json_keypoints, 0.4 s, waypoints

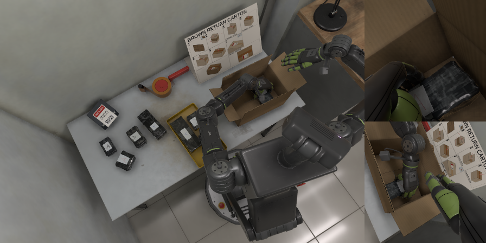R 365 -307 329, -20 -20 -96, 69 66 -29, 30, tips 55 104 74, 27 143 97, 4 153 102, -17 145 97, -40 123 85. L 413 -191 40, -15 -2 -99, -16 99 1, 68, tips 15 -2 125, 20 -86 125, 4 -85 125, -13 -84 122, -27 -83 110. Base. Camera -25 319 1482, 29 -3 -96, -31 -95 -6
{"right": {"points": [389.3, -282.6, 444.2, 348.1, -323.4, 336.3, 382.6, -290.6, 322.1], "thumb": [55.3, 103.7, 74.4], "index": [26.5, 143.3, 96.9], "middle": [4.2, 153.4, 102.0], "ring": [-17.5, 144.6, 97.0], "little": [-39.9, 122.6, 85.4]}, "left": {"points": [431.3, -188.8, 158.7, 406.3, -147.4, 40.4, 420.5, -234.3, 39.8], "thumb": [15.2, -2.2, 124.7], "index": [20.4, -85.7, 125.3], "middle": [4.2, -84.8, 125.4], "ring": [-12.9, -83.7, 121.7], "little": [-26.9, -83.3, 109.6]}, "base": [0.0, 0.0, 0.000]}

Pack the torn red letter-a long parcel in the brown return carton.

{"right": {"points": [389.1, -282.5, 444.2, 347.8, -323.5, 336.3, 382.6, -290.3, 322.0], "index": [26.6, 143.3, 97.0], "middle": [4.2, 154.0, 102.0], "ring": [-18.3, 145.0, 96.8], "little": [-39.9, 123.3, 84.7]}, "left": {"points": [430.6, -188.1, 147.6, 407.2, -154.0, 29.1, 419.2, -226.5, 28.7], "thumb": [15.3, -38.7, 120.7], "index": [20.0, -66.7, 123.3], "middle": [4.0, -73.7, 123.5], "ring": [-11.9, -77.8, 120.6], "little": [-26.8, -82.8, 109.7]}, "base": [0.1, 0.1, 0.000]}
